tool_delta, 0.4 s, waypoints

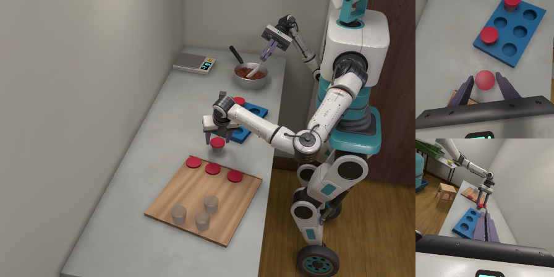R 249 868 1627, -47 23 -85, -84 -40 36, 3. L 47 1036 1268, -6 91 42, 99 0 13, 66. Base. Camera 1091, 1 63 78, 100 -1 0

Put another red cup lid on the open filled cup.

R500500500500500500497 L507499492 B500500500
